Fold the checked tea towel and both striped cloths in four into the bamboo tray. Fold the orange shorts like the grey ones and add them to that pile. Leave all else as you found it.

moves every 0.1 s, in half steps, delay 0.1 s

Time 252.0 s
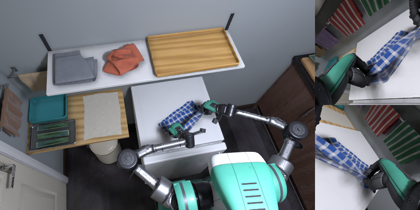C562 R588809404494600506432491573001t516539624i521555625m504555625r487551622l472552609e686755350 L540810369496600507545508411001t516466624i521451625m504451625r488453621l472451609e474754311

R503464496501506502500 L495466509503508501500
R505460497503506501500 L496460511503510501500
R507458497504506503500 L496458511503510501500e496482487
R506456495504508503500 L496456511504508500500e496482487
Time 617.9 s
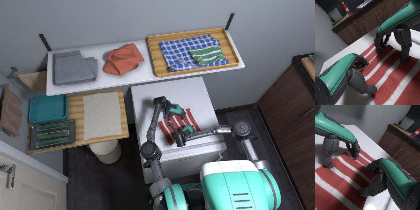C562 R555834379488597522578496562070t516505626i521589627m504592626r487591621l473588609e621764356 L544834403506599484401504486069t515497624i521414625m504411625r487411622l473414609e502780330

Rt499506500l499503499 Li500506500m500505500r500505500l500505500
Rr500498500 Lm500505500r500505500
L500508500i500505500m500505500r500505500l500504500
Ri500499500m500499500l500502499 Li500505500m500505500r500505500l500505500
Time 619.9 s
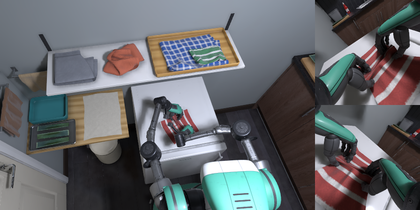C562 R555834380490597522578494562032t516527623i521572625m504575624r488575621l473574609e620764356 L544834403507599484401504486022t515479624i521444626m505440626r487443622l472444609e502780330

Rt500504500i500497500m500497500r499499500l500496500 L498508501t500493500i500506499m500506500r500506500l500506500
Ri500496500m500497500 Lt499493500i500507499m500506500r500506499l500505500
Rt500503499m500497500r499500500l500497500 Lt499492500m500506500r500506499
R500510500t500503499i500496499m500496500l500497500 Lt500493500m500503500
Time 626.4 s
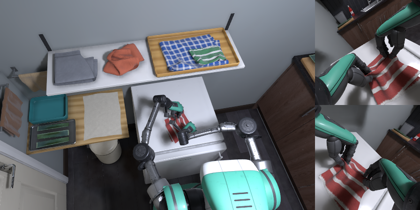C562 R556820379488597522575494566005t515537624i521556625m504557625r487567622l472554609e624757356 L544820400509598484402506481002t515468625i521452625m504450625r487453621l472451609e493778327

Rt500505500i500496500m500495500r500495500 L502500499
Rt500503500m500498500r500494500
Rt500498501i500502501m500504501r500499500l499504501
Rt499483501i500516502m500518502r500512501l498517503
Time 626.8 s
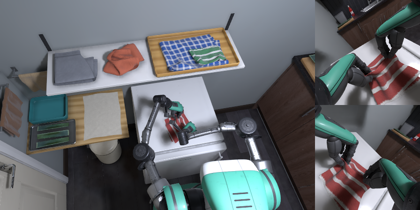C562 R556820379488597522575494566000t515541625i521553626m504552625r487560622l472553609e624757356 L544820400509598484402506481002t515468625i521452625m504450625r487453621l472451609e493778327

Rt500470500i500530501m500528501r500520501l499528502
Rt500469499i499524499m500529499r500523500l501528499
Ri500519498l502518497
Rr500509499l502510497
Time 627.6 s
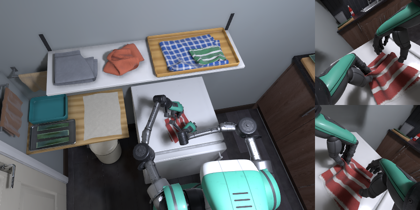C562 R556820379488597522575494566066t515506624i521587626m504587625r487587622l473586610e624757356 L544821400509598484402506481002t515468625i521452625m504450625r487453621l472451609e493778327

hold
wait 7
R500502500 L500502500
R500506500 L500506500
R502510499500502500500 L500510500
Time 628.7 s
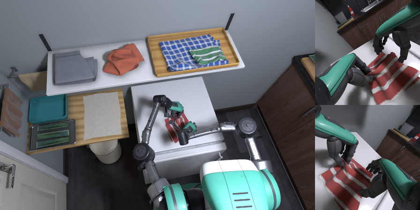C562 R556821379488597522575494566066t515506624i521587626m504587625r487588622l472589609e624757356 L544821400509598484402506481002t515468625i521452625m504450625r487453621l472451609e493778327

R502510499 L500510500
R502510499 L500510500
R500512500 L498510501
R501512502501502502500 L499510503
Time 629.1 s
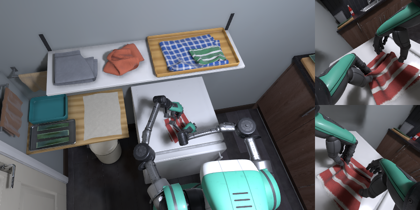C562 R556823379488597522575494565066t515506624i521587626m504587625r487588622l472589609e624758356 L544823400509598484402506481002t515468625i521452625m504450625r487453621l472451609e494779327

R503510501 L501510502
R503510501 L500510500
R502512499500502500500 L500510500
R500512500 L498510501
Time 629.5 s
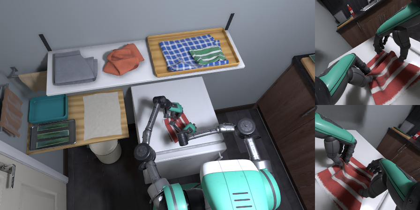C562 R556825379488597522576495565066t515506624i521587626m504587625r487588622l472589609e624760356 L544825401510598484402506481002t515468625i521452625m504450625r487453621l472451609e495780327

R500512500 L501510502
R500510500 L501510502
R502510499498502501500 L501510502
R502510499 L498510501
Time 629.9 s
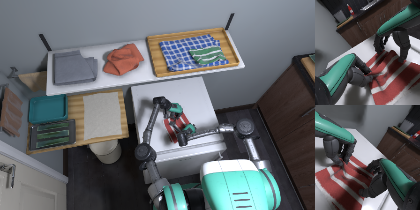C562 R556828379488597522577495564066t515506624i521587626m504587625r487588622l472589609e624761356 L544827401510598484402506481002t515468625i521452625m504450625r487453621l472451609e496781327

R502512499 L498510501
R500512500 L498510501
R501512502501502502500 L500510500
R501510502 L500512500
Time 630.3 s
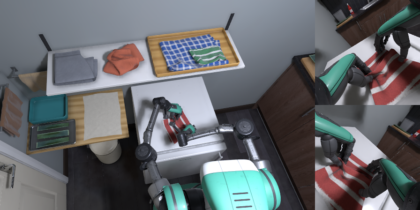C562 R556830379488597522577496563066t515506624i521587626m504587625r487588622l472589609e624763356 L544830401509598484402506481002t515468625i521452625m504450625r487453621l472451609e496781327

R503510501 L501510502
R502508499 L501508502
R502506499500502500500 L500504500
L500502500
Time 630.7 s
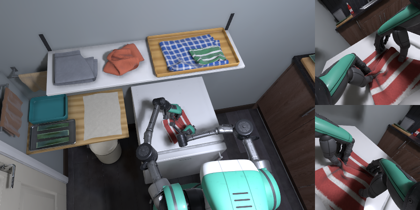C562 R557833379487597522578496563066t515506624i521587626m504587625r487588622l472589609e624764356 L544832402509598484402506481002t515468625i521452625m504450625r487453621l472451609e497782327

hold
L500500500
R500500500
hold
R500502500
hold
R500502500
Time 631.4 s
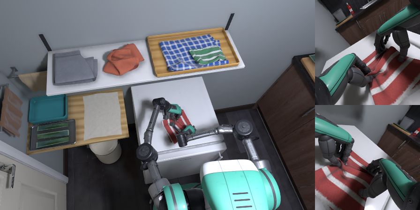C562 R557833380488597522578496562066t515506624i521587626m504587625r487588622l472589609e623764356 L544832402509598484402506481002t515468625i521452625m504450625r487453621l472451609e498782327

R498502501
R498504501
hold
hold
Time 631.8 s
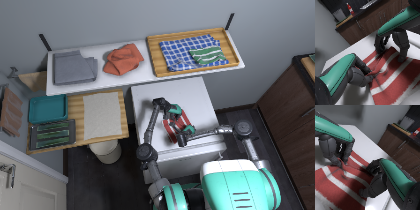C562 R557834380488597522578496562066t515506624i521587626m504587625r487588622l472589609e623765356 L544832402509598484402506481002t515468625i521452625m504450625r487453621l472451609e498782327

Rt500503500i500499500m500498500r500498500l500499500
Rt500505500i500496500m500495500r500495500l500496500
Rl500496500
R500504500t500505500i500496500m500495500r500495500l500495500
Rt500505500i500496500m500495500r500495500l500495500
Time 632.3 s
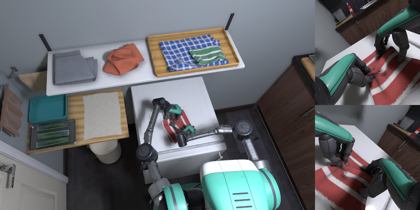C562 R557834380488597522578496562059t515509624i521584626m504583625r487584622l472585609e623765356 L544832402509598484402506481002t515468625i521452625m504450625r487453621l472451609e498782327

Ri500495500m500495500r500495500
R500502500t499504500i500495500m500495500r500495500l500496500
Rt499504500i500495500m500495500r500495500l500496500
Rt500504500i500495500m500495500r500495500l500496500
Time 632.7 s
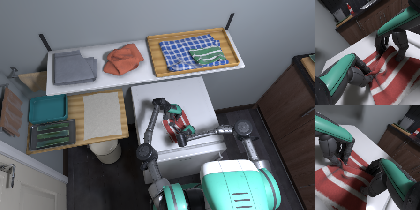C562 R557834380488597522578496562050t515513624i521578626m504578625r488579621l472579609e623765356 L544832402509598484402506481002t515468625i521452625m504450625r487453621l472451609e498782327

Rt500504500i500494500m500495500r500495500l500496500
Rt500504500i500494500m500495500r500495500l500496500
Rt500505500i500494500m500495500r500495500l500495500
Rt500505500i500494500m500495500r500495500l500495500
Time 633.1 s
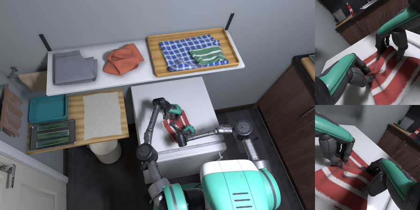C562 R557834380488597522578496562039t515517624i521571626m504572625r488573621l472574609e623765356 L544832402509598484402506481002t515468625i521452625m504450625r487453621l472451609e498782327

Rt500505500i500494500m500495500r500495500l500495500
R499504498t500505500i500494500m500495500r500496500l500495500
Rt500505500i500494500m500495500r500496500l500495500
Rt500505500i500494500m500495500r499496500l500495500
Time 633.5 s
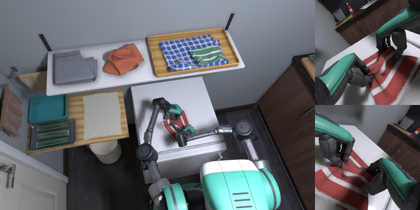C562 R557834380488597522578496562027t515523625i521564626m504567625r488568621l472568609e623765356 L544832402509598484402506481002t515468625i521452625m504450625r487453621l472451609e498782327

Rt499506500i500494500m500495500r499496500l500494500
Rt499506500i500494500m500495500r500496500l500494500
R501502497t499506500i500493500m500495500r500496501l500494500
Rt500507499i500493499m500495500r500496501l500494500
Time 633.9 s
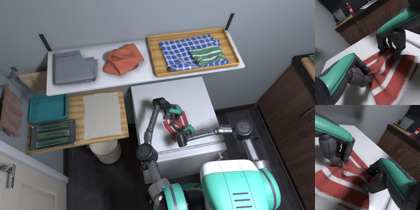C562 R557834380488597522578495562017t515528625i521557626m504562625r487563621l472561609e623765356 L544832402509598484402506481002t515468625i521452625m504450625r487453621l472451609e498782327

R500504500t499507499i500492499m500495500r500496500l500494500
Rt499507499i500493498m500494499r500495500l500494500
R499504498t499507500m500494500r500495500l501494500
Rt499502500m500494500r500495500l501495500
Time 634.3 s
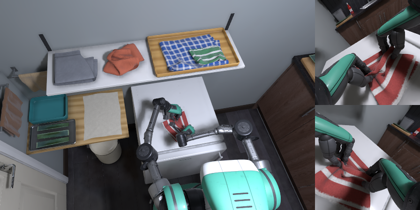C562 R557833380488597522578496562009t516530625i522551626m504557626r488558622l472553610e623765356 L544832402509598484402506481002t515468625i521452625m504450625r487453621l472451609e498782327

Rt499502499m500494500r500495500
R500504500m500493499r500494500
Rm500493499r500495500
R499502498t499509498i499500500m500499499r500494500
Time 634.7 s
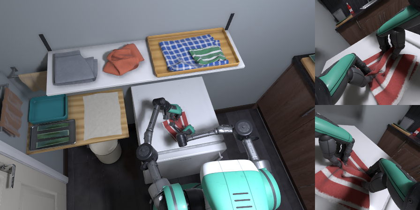C562 R557833380488597522578496562007t516528625i522549625m504551626r487551622l473549610e623765356 L544832402509598484402506481002t515468625i521452625m504450625r487453621l472451609e498782327

Rt500514497i499498499m501499498
R499504498t500517496i499495498m501498498
hold
hold
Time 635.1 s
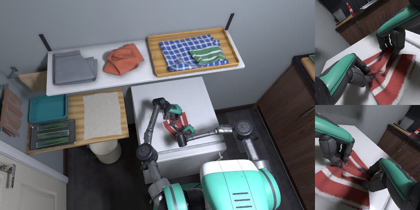C562 R557833380488597522578496562004t516532625i521551626m504551625r487548622l473549610e623765356 L544832402509598484402506481002t515468625i521452625m504450625r487453621l472451609e498782327

Rt500514496
hold
hold
hold
hold
R502502499
hold
R500504500
hold
hold
hold
hold
hold
hold
R500502500
hold
hold
hold
R500504500
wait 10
R501496497500498500500 L500494500
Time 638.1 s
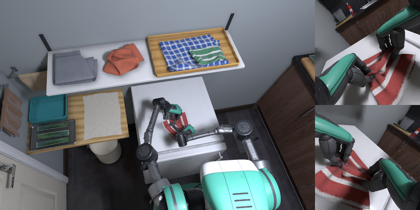C562 R557833380488597522578496562004t516532625i521551626m504551625r487547622l473549610e623765356 L544832402509598484402506481002t515468625i521452625m504450625r487453621l472451609e498782327

R501488497 L502486499497498499500
R499478498500496500500 L504476498496496500500
R499468498500494500500 L503468496494494501500
R500458496502492499500 L502460495494494501500
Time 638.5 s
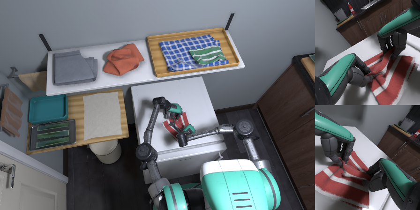C562 R556830379487597522577496564004t516533625i521551626m504551625r487547622l473549610e624764356 L544829401510598482402506479002t515468625i521452625m504450625r487453621l472451609e497781328

R502454495502492499500 L502456495493492499500
R502452495502492499500 L502452495493492499500
R502450495501492497500e513468498 L499452494496494500500e482480495
R505450496501492497500e513466498 L498452492499494498500e477480493
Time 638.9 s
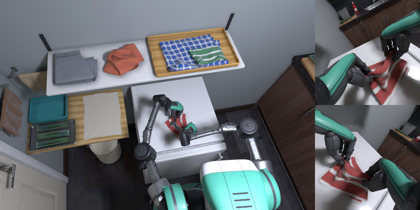C562 R557821378487597522573495568004t516533625i521551626m504551625r487547622l473549610e627759356 L545819400511597478404505473002t515468625i521452625m504450625r487453621l472451609e495779327

R505450496502490499500e514466498 L498452492501492497500
R503450496502490499500e513458496 L497452490501492497500
R505452496501490497500e513452494 L496452491501492497500
R505450497501488497500e516454492 L496450491501490497500
